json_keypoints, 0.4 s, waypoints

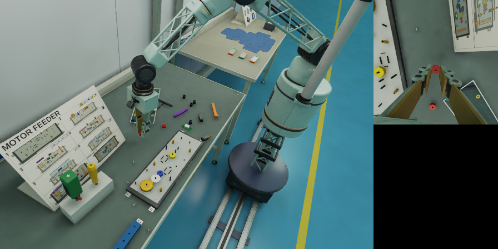R 609 746 884, 1 1 -100, 97 -23 1, 22. Base. Camera 113 1393 1705, 28 -68 -68, -86 -49 13
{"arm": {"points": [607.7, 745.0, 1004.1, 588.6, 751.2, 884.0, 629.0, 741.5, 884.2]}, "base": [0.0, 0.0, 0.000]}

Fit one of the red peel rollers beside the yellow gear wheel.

{"arm": {"points": [461.2, 723.0, 1008.3, 442.1, 723.9, 888.3, 480.2, 722.1, 888.3]}, "base": [0.1, 0.0, 0.000]}
